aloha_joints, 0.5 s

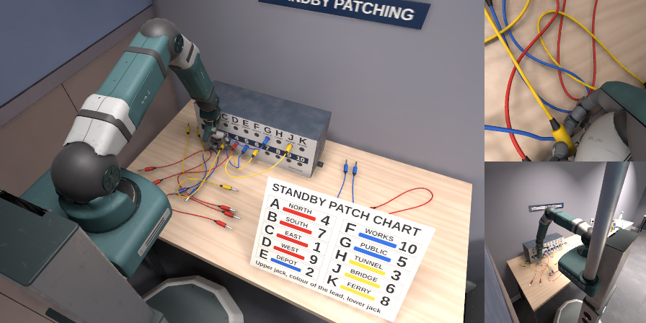R joints -6 70 85 17 -98, 589 19 52, 24 -57 -78, -13 78 -61, 2, tips 19 34 106, 20 57 108, 7 45 62. Torso joints 792. Base. Camera -154 -431 963, 58 30 -76, 41 -91 -5
[-0.103, 1.230, 1.489, 0.305, -1.719, 0.02, 0.019, 0.034, 0.106, 0.020, 0.057, 0.108, 0.007, 0.045, 0.062, 0.792, 0.000, 0.000, 0.000]

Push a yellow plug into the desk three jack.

[-0.103, 1.218, 1.529, 0.211, -1.752, 0.00, 0.021, 0.056, 0.092, 0.023, 0.036, 0.094, 0.007, 0.045, 0.062, 0.793, 0.000, 0.000, 0.000]
